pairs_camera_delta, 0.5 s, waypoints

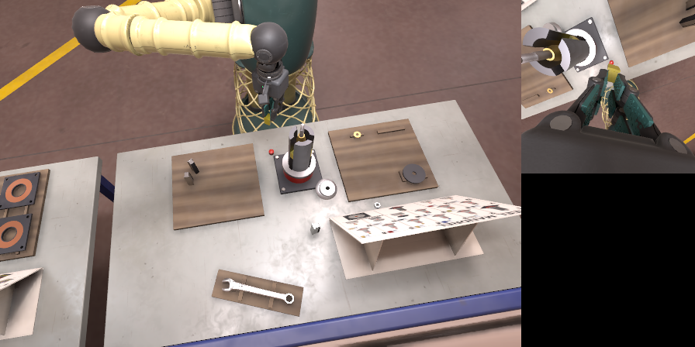R 33 -184 909, 7 45 89, -86 -43 29, 13. Base. Camera 993, -6 -45 -89

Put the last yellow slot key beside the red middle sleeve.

position x=+67 y=+6 z=-35 rotation rx=-2.2 ry=-17.3 rz=-34.5 grip=-5 | base forward=+0 left=+0 turn_left=+0.0
